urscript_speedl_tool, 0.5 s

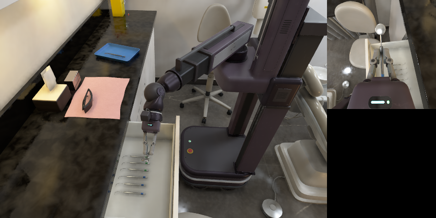R -46 563 407, -9 58 -81, -99 3 13, 7. Camera 914, 0 68 73, 100 0 0

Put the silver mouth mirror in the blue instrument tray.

speedl(in_tool([-0.103, 0.088, -0.157, -0.36, 0.05, 0.25]), a=5)
rq_move(254)
